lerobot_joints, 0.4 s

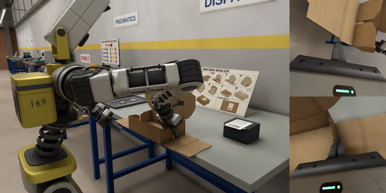R joints 100 38 -123 113 -127 56 88, 487 -152 26, 49 2 -87, 4 -100 0, 3. L joints 8 71 -52 130 -162 21 96, 356 157 -11, 58 -58 -57, 3 -69 73, 0. Torso joints 410. Base. Camera -186 -832 431, 57 79 -23, 81 -59 -2
{"right_j1.pos": 99.8, "right_j2.pos": 38.3, "right_j3.pos": -123.3, "right_j4.pos": 112.7, "right_j5.pos": -126.9, "right_j6.pos": 56.4, "right_j7.pos": 88.3, "right_grip.pos": 2, "left_j1.pos": 8.0, "left_j2.pos": 71.2, "left_j3.pos": -51.7, "left_j4.pos": 130.2, "left_j5.pos": -161.7, "left_j6.pos": 21.0, "left_j7.pos": 95.8, "left_grip.pos": 0, "t1.pos": 409.7, "forward.pos": 0.0, "left.pos": 0.0, "turn_left.pos": 0.0}

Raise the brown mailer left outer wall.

{"right_j1.pos": 98.8, "right_j2.pos": 38.3, "right_j3.pos": -123.7, "right_j4.pos": 112.6, "right_j5.pos": -129.1, "right_j6.pos": 56.2, "right_j7.pos": 89.8, "right_grip.pos": 0, "left_j1.pos": -2.8, "left_j2.pos": 64.3, "left_j3.pos": -40.5, "left_j4.pos": 127.6, "left_j5.pos": -163.3, "left_j6.pos": 20.7, "left_j7.pos": 91.4, "left_grip.pos": 0, "t1.pos": 409.7, "forward.pos": 0.0, "left.pos": 0.0, "turn_left.pos": 0.0}
